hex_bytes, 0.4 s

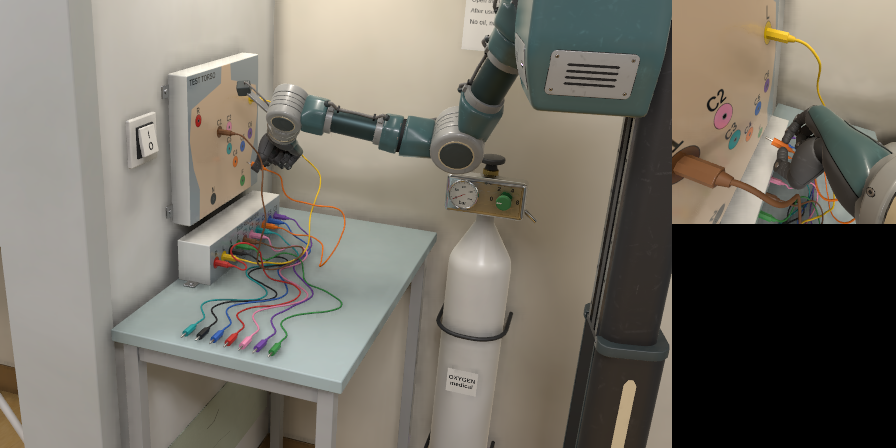R -139 479 1551, -45 88 16, 35 0 94, 0, tips 18 35 106, 19 56 108, 6 45 62, -10 43 56, -22 42 50. Base. Camera 656, 2 36 93, 100 -4 0

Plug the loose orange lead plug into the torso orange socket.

88B7F483D83774E759FFF800800800800800800800800800800800800800800800800800800
